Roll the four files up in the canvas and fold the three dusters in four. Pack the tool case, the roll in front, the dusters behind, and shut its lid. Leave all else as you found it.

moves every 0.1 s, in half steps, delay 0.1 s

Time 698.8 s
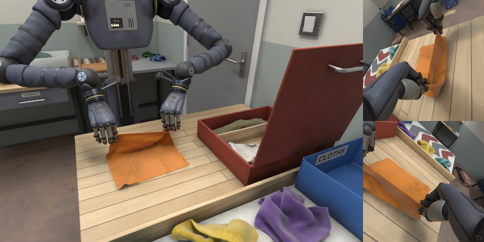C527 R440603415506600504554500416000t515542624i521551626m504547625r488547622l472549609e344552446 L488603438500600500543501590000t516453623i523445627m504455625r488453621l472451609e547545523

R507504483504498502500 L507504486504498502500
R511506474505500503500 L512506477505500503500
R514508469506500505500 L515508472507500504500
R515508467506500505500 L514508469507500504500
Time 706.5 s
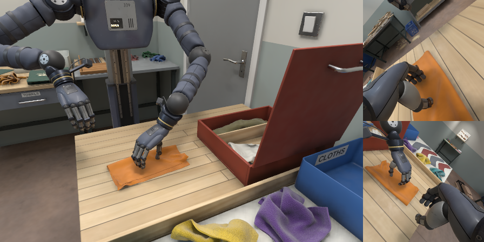C527 R423586413512599499568491427027t515526624i521568626m504568625r488569622l472570609e322533449 L472619408499600500587501550050t515485624i521420625m504421625r487420622l473418609e518548489

R500500500
hold
L502502501
L502510501
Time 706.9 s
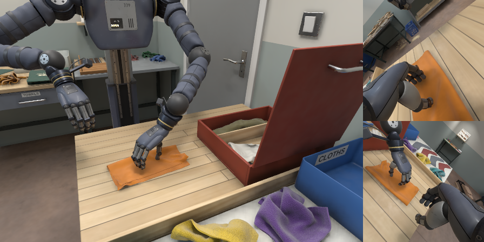C527 R423586413512599499568492427027t515526624i521568626m504568625r488569622l472570609e322533449 L472619408499600500587501550050t515485624i521420625m504421625r487420622l473418609e518549489

L500510500
hold
hold
L500502500
hold
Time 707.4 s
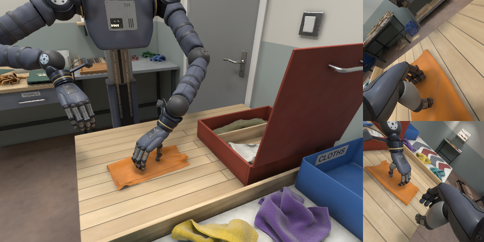C527 R423586413512599499568492427027t515526624i521568626m504568625r488569622l472570609e322533449 L472620408499600500587501550050t515485624i521420625m504421625r487420622l473418609e517549489

L499502502
L499502502
hold
hold
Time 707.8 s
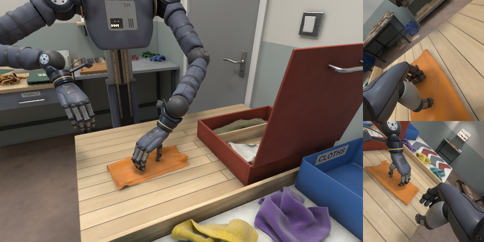C527 R423586413512599499568492427027t515526624i521568626m504568625r488569622l472570609e322533449 L472621408499600500587501550050t515485624i521420625m504421625r487420622l473418609e517549489

hold
Lt500494500i500505500m500505500r500505500l500506500
L498502499
L496504498t500494500m500505500r500505500l500506500
Lt500496500i500505500m500505500r500506500l500506500
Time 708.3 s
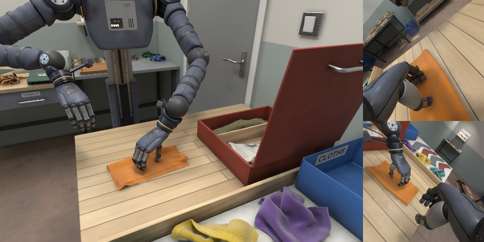C527 R423586413512599499568492427027t515526624i521568626m504568625r488569622l472570609e322533449 L471621408499600500587501550040t515481624i521425625m504426625r487425622l473424609e517549489

L496504498t500496500m500505500r500506500l500506500
Lt500496500i500504500m500505500r500506500l500505500
L496504498t500495500i500504500m500505500r500506500l500505500
Li500504500m500505500r500506500l500505500
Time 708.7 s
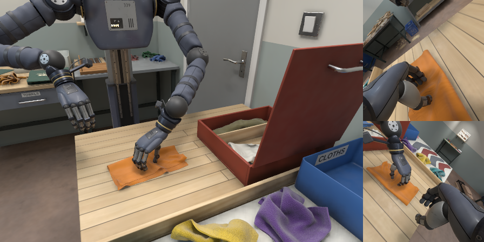C527 R423586413512599499568492427027t515526624i521568626m504568625r488569622l472570609e322533449 L471621407499600500587501550032t514478625i521430625m504432625r487433622l472431609e516549488

L496506498t501495500i500504500m500505500r500506500l500505500
L496506498t501494500i500504500m500505500r500506500l500505500
L496506498i500505500m500505500r500506500l500505500
Lt500494500m500505500r500506500l500505500
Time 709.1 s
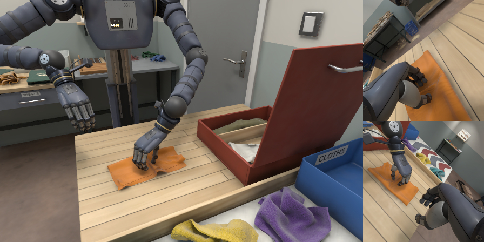C527 R423586413512599499568492427027t515526624i521568626m504568625r488569622l472570609e322533449 L470621407499600500587501550024t515474625i521434625m504437625r487439622l472437609e515549488

L497506501t500494500i500505500m500505500r500506500l500505500
L496506500t500494500i500505500m500505500r500506500l500505500
Lt500493500i500505500m500505500r500506499l500505500
L498508499t501493500i500505500m500505500r500506499l500505500
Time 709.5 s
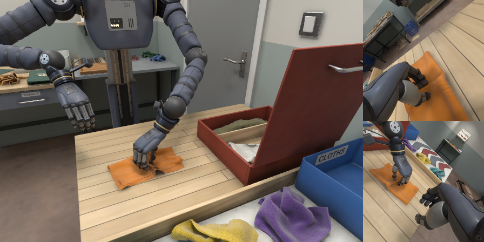C527 R423586413512599499568492427027t515526624i521568626m504568625r488569622l472570609e322533449 L469621407499600500587501550013t514469625i521440625m504442626r487447622l472443609e515549488

Lt501492499i500505500m500506500r500506500l500505500
L499506502t501497499i500505500m500506500l500505500
L499506502i500506500m500506499l500505500
Li500506499m500507499
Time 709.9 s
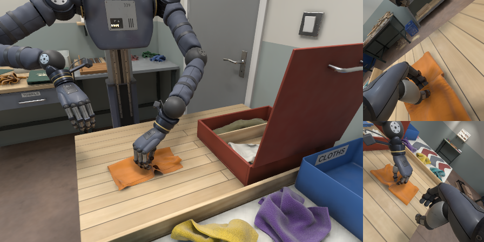C527 R423586413512599499568492427027t515526624i521568626m504568625r488569622l472570609e322533449 L469621406499600500587501550005t515467625i521446626m504447626r487452622l472449609e514549487

Li500506499m500501499
Li500506498
Lt501484495i500507497m501504497
Lt503471489i499513494m501509496
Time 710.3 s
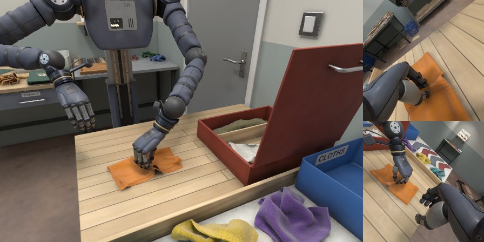C527 R423586413512599499568492427027t515526624i521568626m504568625r488569622l472570609e322533449 L469621406499600500587501550002t515467625i521451625m504448625r487453622l472451609e514549487

Lt505462481i498517491m501512494
hold
Lt504465482
Li497518491m501510495
L500506500
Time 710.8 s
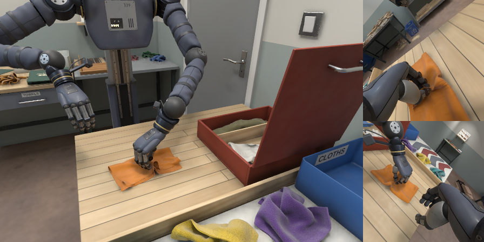C527 R423586413512599499568492427027t515526624i521568626m504568625r488569622l472570609e322533449 L469621406499600500587501550000t515463624i522450625m504451625r487453622l472451609e514549488

L500504500t505465482i497519491
L502498501
L502492501m501510495
L502488501498498499500m501511495
L502482501t505465482i497520491
